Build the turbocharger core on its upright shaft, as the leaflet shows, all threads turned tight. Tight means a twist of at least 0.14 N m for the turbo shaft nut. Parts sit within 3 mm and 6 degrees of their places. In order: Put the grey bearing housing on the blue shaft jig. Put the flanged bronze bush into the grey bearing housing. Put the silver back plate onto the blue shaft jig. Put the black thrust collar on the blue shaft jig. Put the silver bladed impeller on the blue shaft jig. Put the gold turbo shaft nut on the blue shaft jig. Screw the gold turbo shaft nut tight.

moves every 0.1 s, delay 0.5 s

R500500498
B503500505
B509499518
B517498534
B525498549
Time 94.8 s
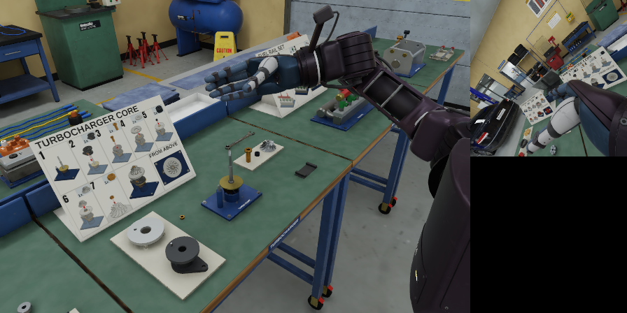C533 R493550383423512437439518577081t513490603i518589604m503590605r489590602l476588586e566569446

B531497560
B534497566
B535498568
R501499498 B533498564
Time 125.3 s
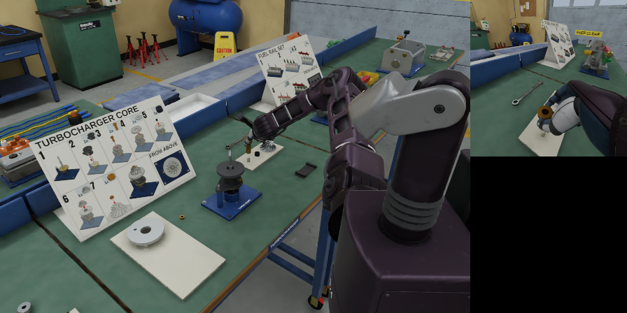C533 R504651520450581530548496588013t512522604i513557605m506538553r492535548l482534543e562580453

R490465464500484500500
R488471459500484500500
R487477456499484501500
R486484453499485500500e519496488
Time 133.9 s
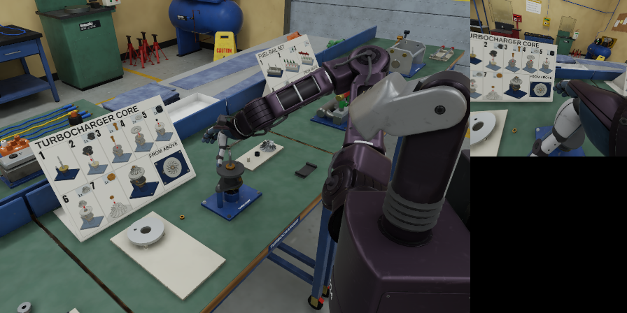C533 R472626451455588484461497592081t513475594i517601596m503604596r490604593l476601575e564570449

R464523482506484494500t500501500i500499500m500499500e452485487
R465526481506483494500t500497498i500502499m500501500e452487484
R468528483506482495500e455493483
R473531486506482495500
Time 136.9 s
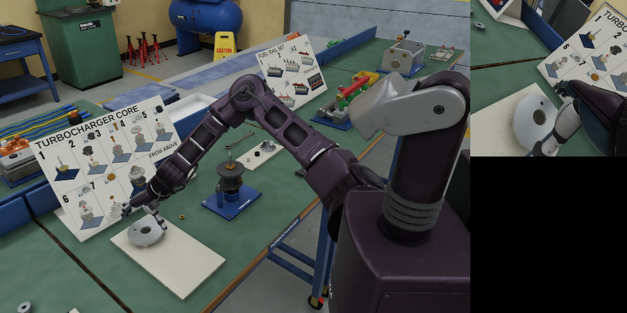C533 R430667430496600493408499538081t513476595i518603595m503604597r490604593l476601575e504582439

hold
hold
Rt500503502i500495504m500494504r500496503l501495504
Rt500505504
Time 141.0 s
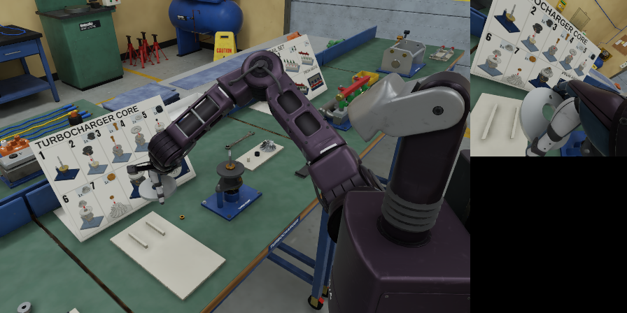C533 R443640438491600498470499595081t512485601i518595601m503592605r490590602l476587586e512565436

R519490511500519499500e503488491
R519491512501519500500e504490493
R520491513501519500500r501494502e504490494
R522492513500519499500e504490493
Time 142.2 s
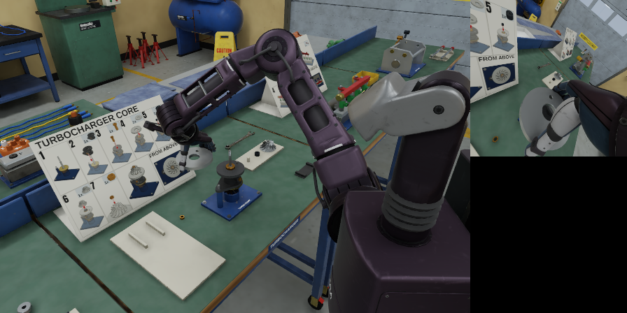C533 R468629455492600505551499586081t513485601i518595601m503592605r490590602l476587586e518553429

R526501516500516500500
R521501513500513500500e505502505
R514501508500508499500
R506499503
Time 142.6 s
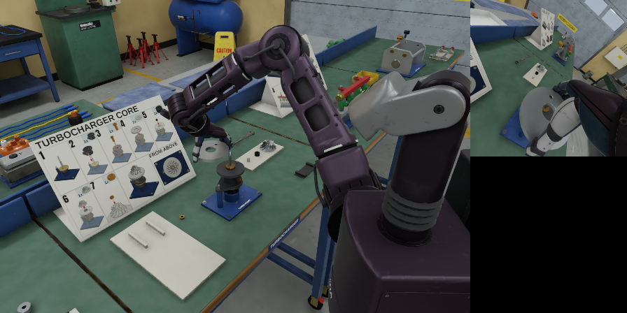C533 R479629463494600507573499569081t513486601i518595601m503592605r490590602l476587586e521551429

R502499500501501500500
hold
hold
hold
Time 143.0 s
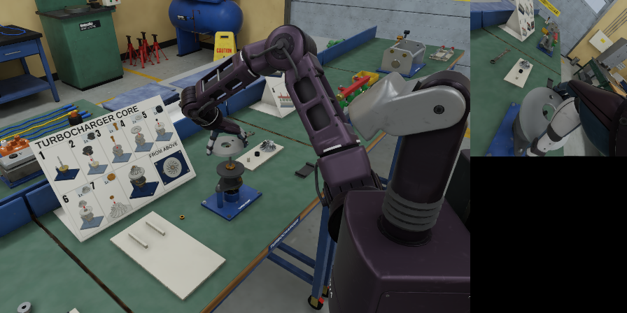C533 R488629469496600508584499554081t513486601i518595601m503592605r490590602l476587586e524552431

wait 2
R501504498499499500500
R502510497498498500500
R502516498
R501520499t496511502i500490503
R500524499e489510504
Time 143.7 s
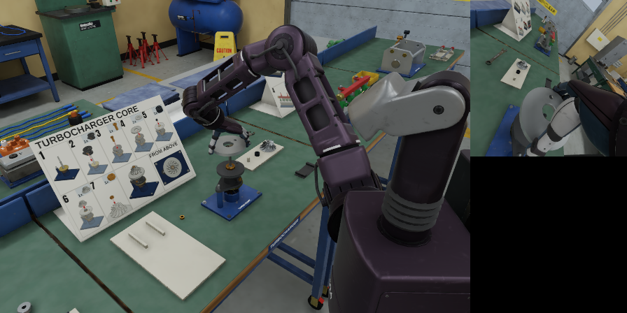C533 R488629469496600508585499553081t513485601i518595601m503592605r490590602l476587586e524552432

R500525498
R501520498
R501513499
R501509499
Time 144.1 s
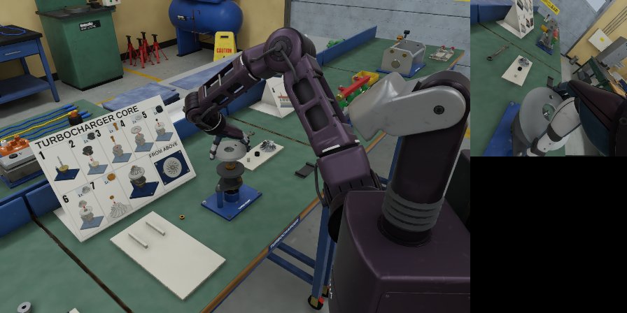C533 R489636469496600507584500555081t513485601i518594601m503592605r490590602l476587586e523555434

R501508499
R501505498
R500501499
hold
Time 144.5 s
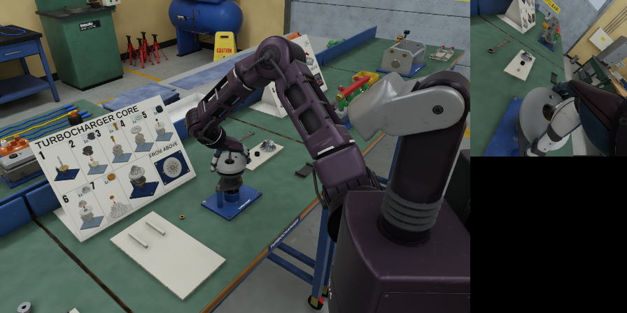C533 R489645469496600507584500555081t512486601i518594601m503592605r490590602l476587586e519558435

hold
hold
Rt498511502
Rt499505501i499495502m500494501r500497501
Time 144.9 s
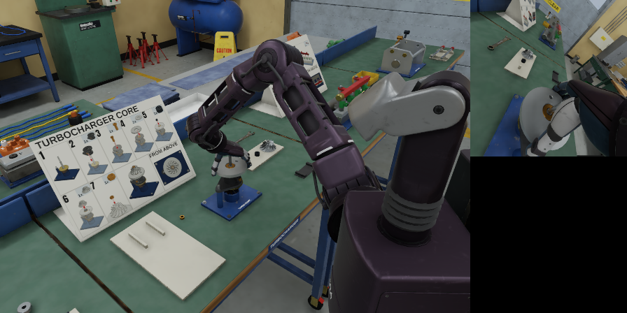C533 R489648469496600507584500554081t512486601i518594601m503592605r490590602l476587586e518560435

Rt499500500i500500501m500500501r500500501
Rt500498499i500502499m500502499r500502499l500502498
Rt498496498i500503497m500504497r500503498l500504497
Rt500493496i500508494m500510493r500511492l500511492
Rt501492495i500510493m500510492r500509494
Rt502495496i499505497m500507494r500507495l500508494
Rt500498498i499499501m500502498r500504497
R500496499
R500489499
R501479499m500499500
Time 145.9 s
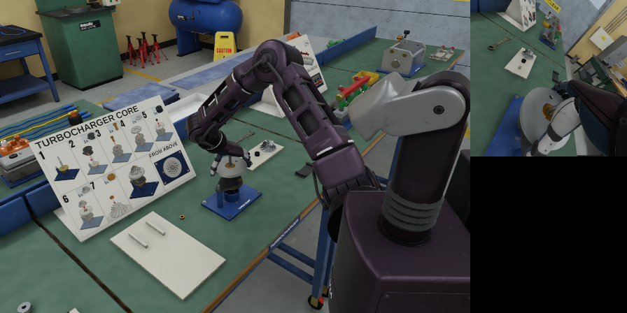C533 R489648469496600507584500554081t512480598i518601597m503599601r490597598l476594581e518560436

R501469498
R500461498
R500458499
R501462499e510485490
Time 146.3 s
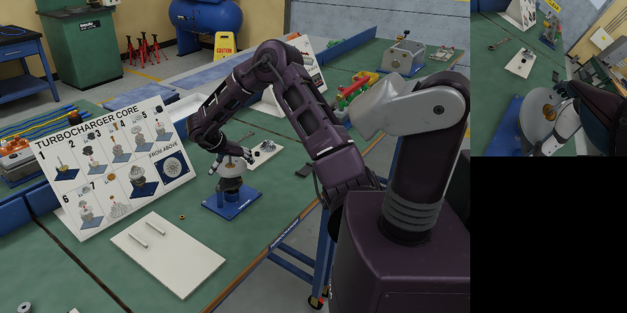C533 R488647469496600507584500554081t513476595i518602596m503604597r490603594l476598578e519559435

R500470499e504487488
R500481499e500491490
hold
hold
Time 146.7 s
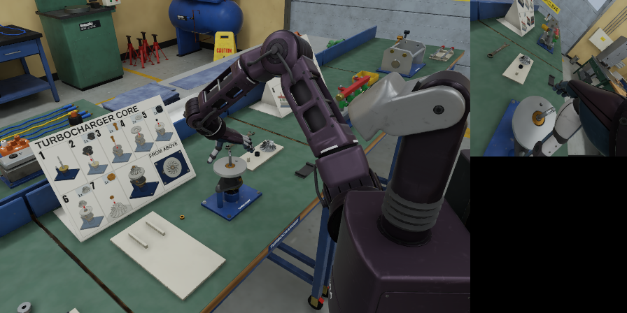C533 R489633469496600507584500555081t512476595i517602596m503603597r490603594l476598578e525552432

hold
hold
R500499499
hold
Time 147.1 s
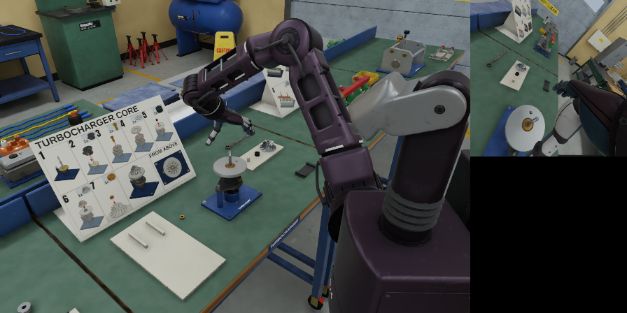C533 R489622469496600507584500555081t512476595i517602596m503603597r490603594l476598578e526548428

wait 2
Rm500499501
Rt500503503i498497503m500490503r500492503
Rt502507505i497492505m500454496r500465504l501483510
Rt501511507i496488507m501440478r501436484l504451507
Rt501511505i497489505m502449466r502441463l506437485
Rr502465462l504453464
Rt499504501i499497501r501491474l502481466
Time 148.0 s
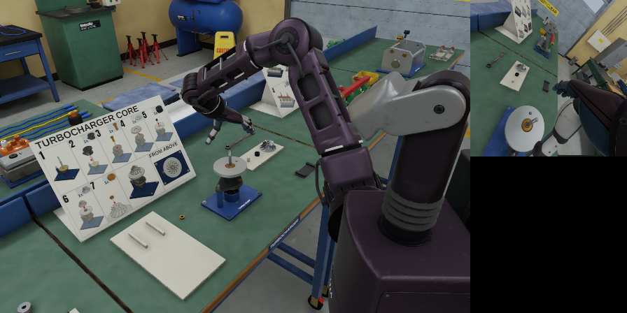C533 R489622469496600507584500555081t512476595i517602596m503602597r490603594l476598578e526548428

Rm500498494
Rm500499495r500500496
Rr500500498l501500498
hold
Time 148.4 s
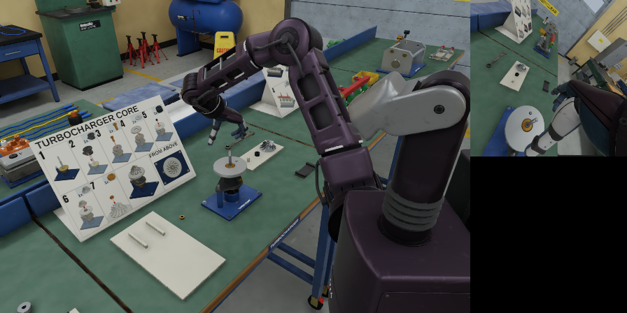C533 R489622469496600507584500554066t513487602i513590603m504540574r491537573l481540579e526548428

R501500500500499500500t500509502i500491502l501500497
R504501506501498500500t500518502i500483502l500500498
R508502514502498501500
R512503525504497503500t500512500i500489500
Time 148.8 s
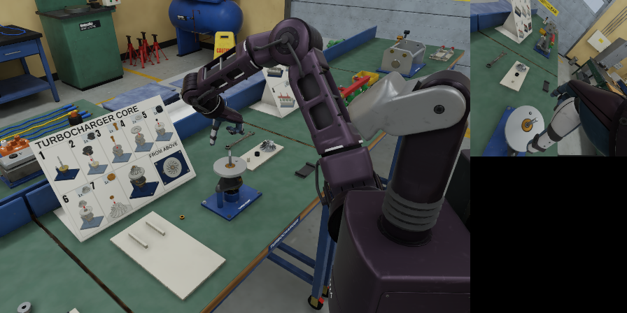C533 R489622469496600507584500554061t512490603i513589604m505537563r491534556l482532553e526548428

R516505534506495504500t500510500i500491500
R520509539507493504500t500502500i500499500
R521512542508493505500t501509499i501492499m500500499r500500499l500500498
R522515543508493506500t500503500i500496500m500500501r501500500l500500499e523513518
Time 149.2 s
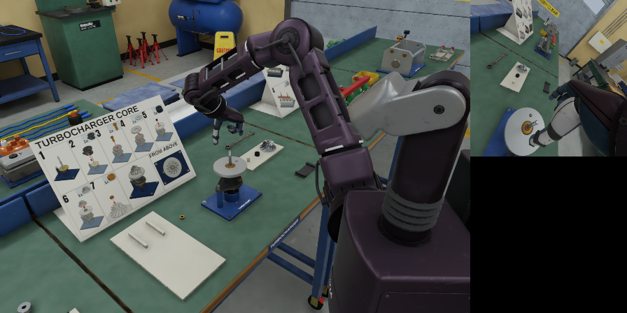C533 R490622472495600508583500556039t512504605i513574606m505536562r491534555l482533551e528548429

R521517542508492506500t500503500m500500501e526518521
R520522540509491506500t500504500i500495500m501500500e524520520
R519526538509491507500t501512498i501487498m500500498r500500498l501501499e518519517
R518530536509491508500t500500499i499500500m500501500r499500500l500500501
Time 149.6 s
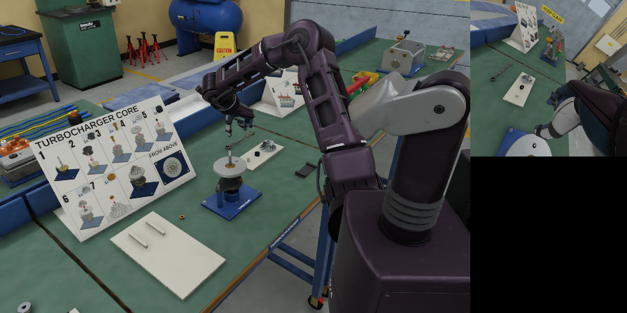C533 R498626489488598516578499563028t513511605i513568606m505536562r491534555l482533550e535551435

R517533533509491508500t499497500i499504500m500500501l500500501
R516538530509491509500
R514541526509491509500t500497501
R511541519508492509500
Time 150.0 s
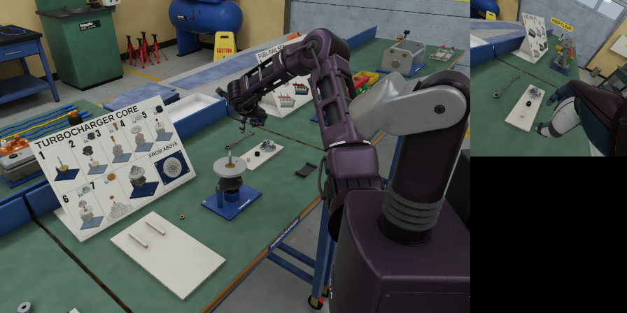C533 R506635507476594524569499572017t513518604i513559605m505536562r492534555l482533549e545559443

R508537513506493508500
R504527507504494505500
R502518503503496503500
R500509501
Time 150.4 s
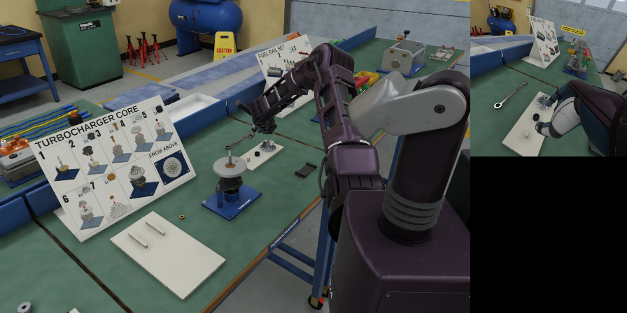C533 R512651521461587531559497580022t512515604i512563605m505536563r491534555l482533550e550570450

R500502500501500501500
hold
hold
hold
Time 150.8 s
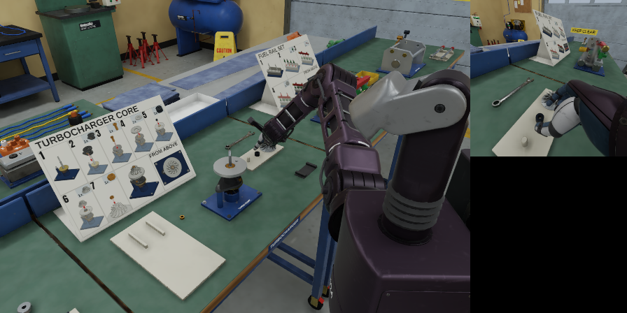C533 R514663525452581532552497585022t513515605i512563605m505536563r491534555l482533550e555582455

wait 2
R498506505
R497513510
R497518510501501500500
R498517507
R499514503
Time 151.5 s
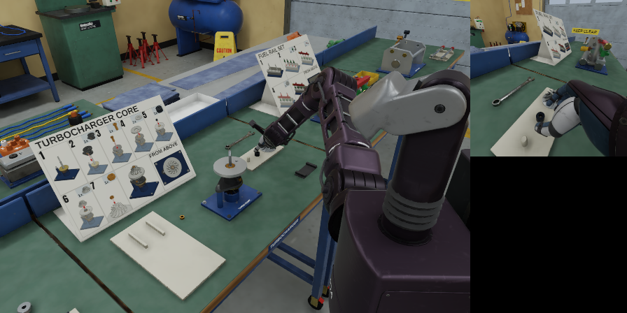C533 R514664525451581533552497585022t513515605i512563605m505536563r491534555l482533550e555583455

R499510500
R499506499
hold
hold
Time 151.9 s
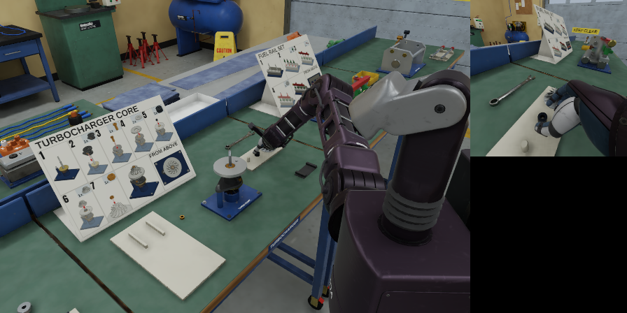C533 R513670529451581534553496585022t513515605i512563605m505536563r491534555l482533550e553591457

R500500499t499506500i500495500
hold
Rt499506500i500495500
Rt499506500i500495500
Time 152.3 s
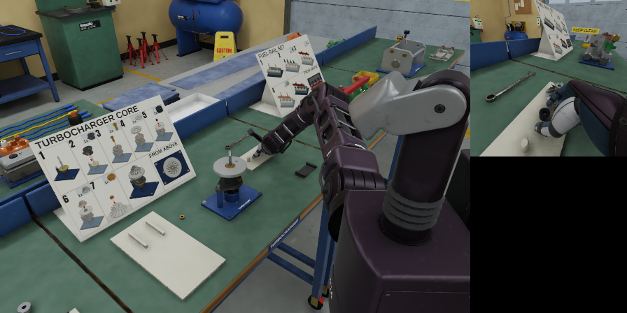C533 R513674530451580534553496585022t513515605i512563605m505536563r491534555l482533550e553593458

Rt499505500i500495500
Rt499505500i500495500
Rt499506500i501495500
Rt499506499i501495500
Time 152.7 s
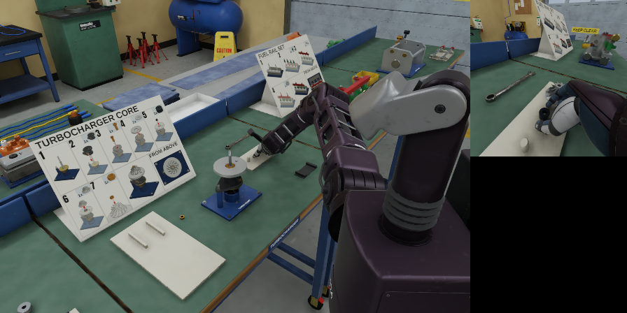C533 R513674530451580534553496585016t514520605i512559605m505536563r491534555l482533550e553593458

Rt499505499i500496499m500500499
Rt500509497i501492497m500500498r500500498l501500498
Rt500507498i501493498m500500497
Rt500505498i501496498r500500497
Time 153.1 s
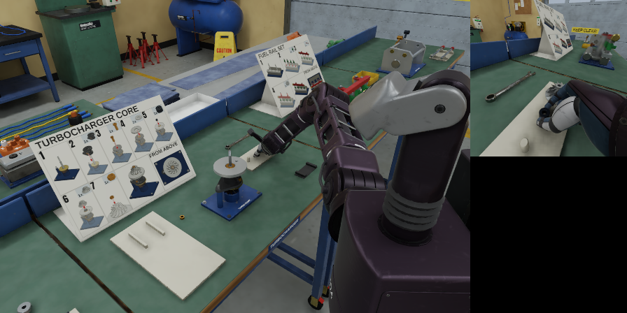C533 R513674530451580534553496585009t514524605i513554606m506536563r491534555l482533550e553593458

Rm500500497l500500498
Rt499505499i500496499r500501498
Rm500500498
hold
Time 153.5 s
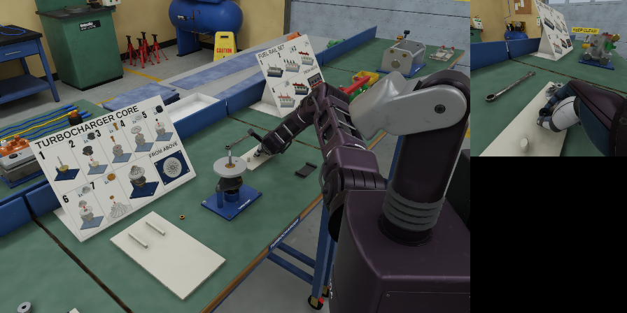C533 R513674530451580534553496585007t514525605i513553605m506537561r491534554l482533549e553593458

hold
R499500499
hold
hold
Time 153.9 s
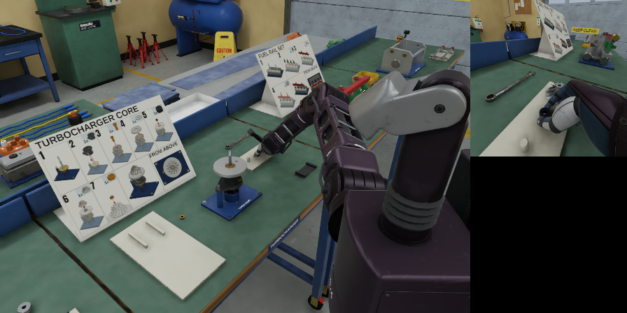C533 R513674530451580534553496585008t514525605i513554605m506537558r492534552l482533547e553593458

R499492499
R499482499
R499471498
R499464495
R497456490
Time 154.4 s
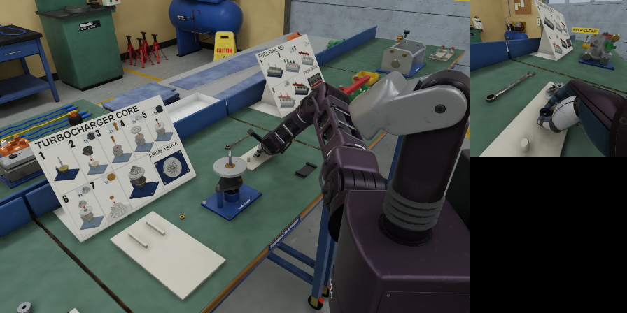C533 R513674530451580534553496585008t513525605i513554605m506537558r492534552l482533547e553594458

R495451485
R492451478t501504499r500500499l500501499
R489454471t502505498i501494498m500500499
R487460465t502506498i501493498
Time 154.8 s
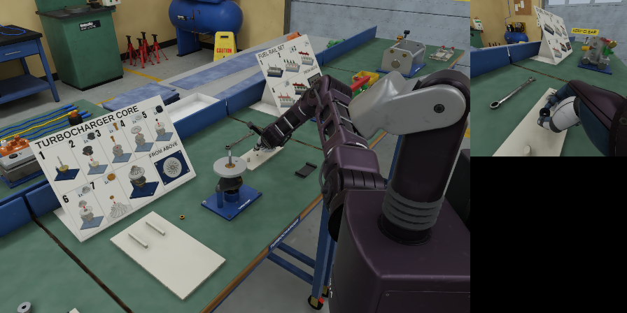C533 R513663529451580534553496585008t513525605i513554605m506537558r492534552l482533547e554585456

R485465461t501507498i501493498m500501498r500501499l500501499e498466478
R484471457t500509498i501493498r500501498l500501498e496470478
R482476453i501492498m500500498e498476480
R481483451499501500500m500500498r500501498e507488489
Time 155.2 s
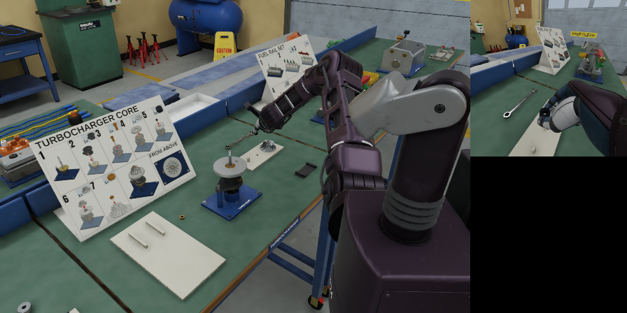C533 R509643521451580534553496585008t513525605i513554605m506537558r492534551l482534546e555567448

R481487450m500500498r500501498l500500499e509496495
R481492449i501491498
R480495448
R481499452
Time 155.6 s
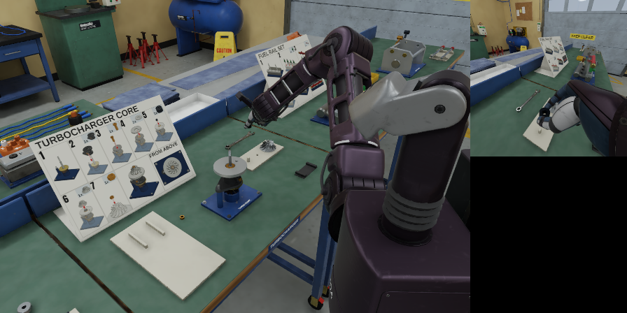C533 R503630503451580535553496585008t514525605i513553605m506537556r492535549l481535544e555554439

R484502459
R488504470
R493503481
R496501490t500507498i501493498m500501499
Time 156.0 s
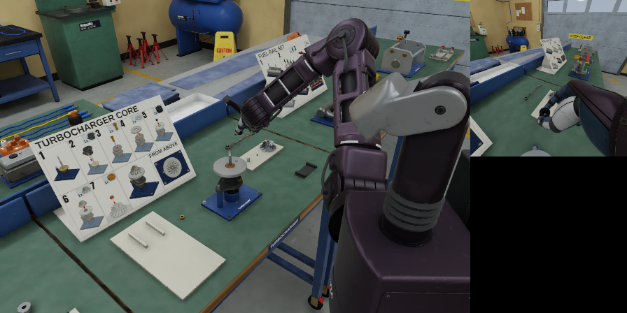C533 R495626482452580535554496584008t514525605i513553605m506537554r492536547l481535544e555551436

Rt500505499i501495499m499500500r500500501l501500500
Rt500504499i500496499m500500502r500499502l501500501
R500500499m500499503l501499502
Rr500499502
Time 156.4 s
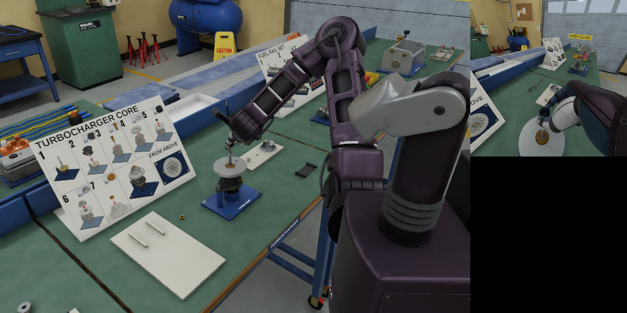C533 R490627469452580535554496584008t514525605i513553605m506537554r492536547l481535543e549551436

hold
hold
R500504499501500500500
R501509499502500499500
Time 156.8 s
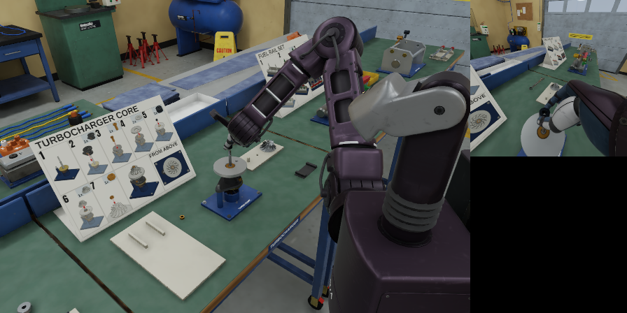C533 R490627468452581534554496584008t514525605i513554606m506537555r492535549l482534544e549551436

R500512500
R500514499e490507506
R500518499e488509508
R500523499e484510507
R500520499e484508504
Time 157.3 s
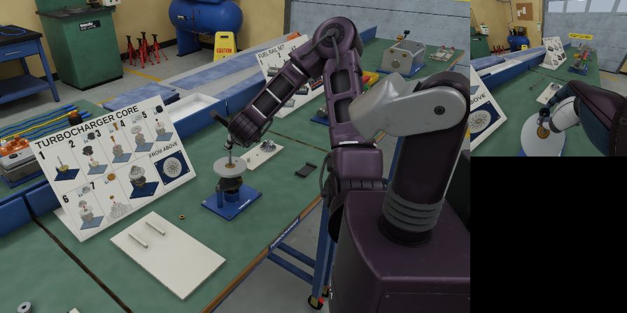C533 R490628468452580535554496584008t514525605i513554606m506537556r492535550l482534545e548552437

R500514499e487505502
R500511498e491505503
R500509499
R500505499
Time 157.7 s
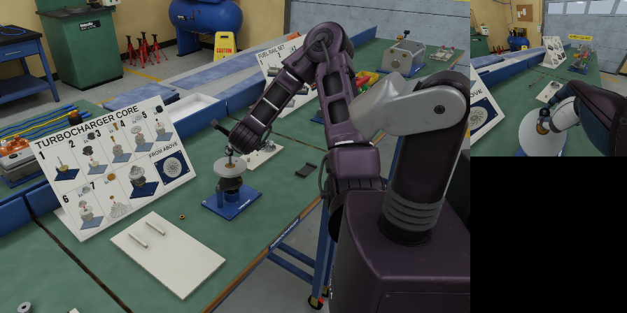C533 R490636468452580536554495584008t514525605i513554606m506537556r492535550l482534545e542555440

hold
hold
hold
Rt500502499i500497499m500500501
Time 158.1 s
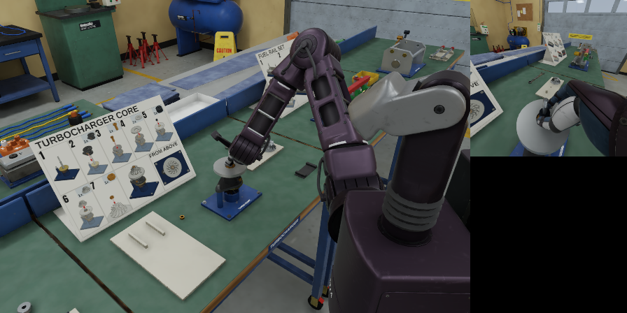C533 R490642468452580536554495584008t514525605i513554606m506537556r492535550l482534545e538558441

Rt500499500i500499500m500500499
Rt500498500i500502500m500500499
Rt500495500i500504500m500500499
Rt499489500i500511499m500500502r500500501l500500501
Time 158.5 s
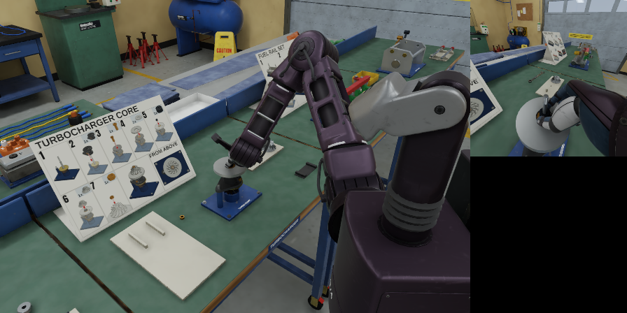C533 R490643468452580536554495584008t514525604i512555606m506537556r492535550l482534545e538558441

Rt499485500i500511500m500499503r500500502l500499502
Rt498484500i500507500m500500505
Rt497487500m500500505l501499502
Rt497491500r500500502l500500501
Rt496494500l500500501
Rl500500501
Rt496498500r500500502l500500502
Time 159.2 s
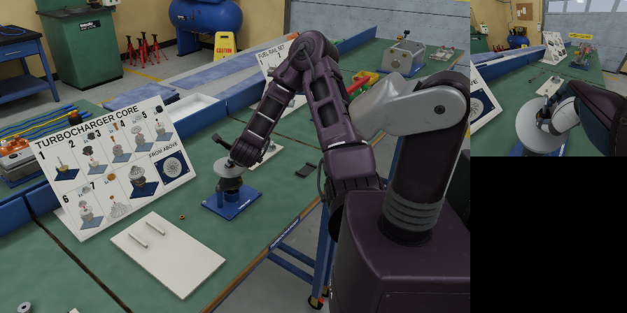C533 R490643468452580536554495584022t515516604i512565605m506536557r492535551l482533547e538558441

Rt496499500
Rt496500500
R499497499t495501500r500499501
R500492499t495501500
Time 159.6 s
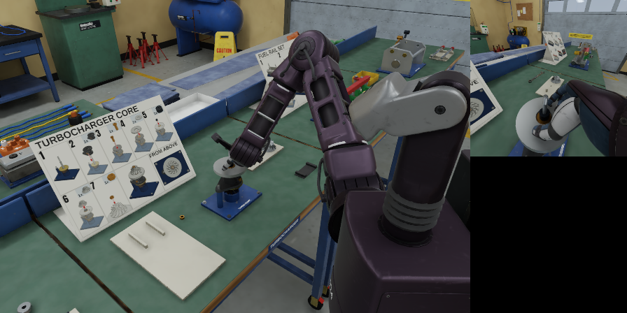C533 R490642468452580535554495584030t514508604i512566605m506536562r492535554l482532549e538558441

R500482498t498503500
R500473495t502503500
R501467490t503503500
R501466484e519483485
R501470482e519489490
R501478485e513492492
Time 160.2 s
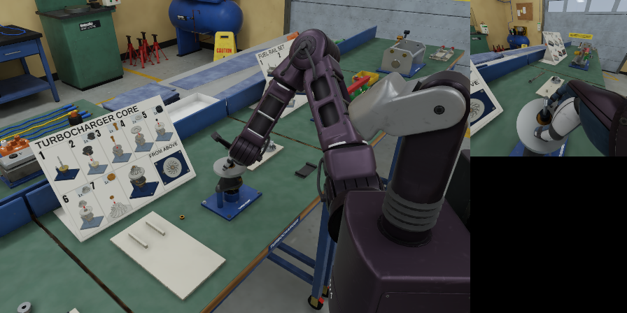C533 R490640468452580535554495584030t509509604i512566605m506536562r492534556l482533550e540555439

R500487490
R500495494
hold
hold
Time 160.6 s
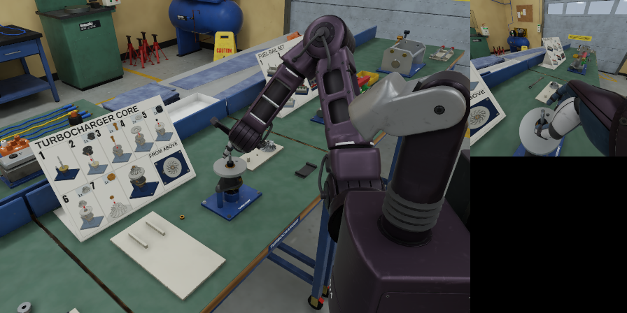C533 R490627463452580535554495584027t512512604i512566605m506536562r492534556l482533550e547548433

hold
hold
hold
hold
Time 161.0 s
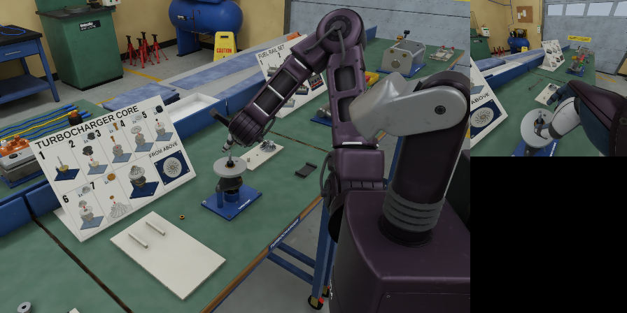C533 R491622460452580536554495584026t512512604i512566605m506536562r492534556l482533550e549546431

R503500507t500493500i500508500
R507501516
R513502528
R517503538e526513511
R520505545500501500500e530518514
R522506548e530522515
R523508548e527522514
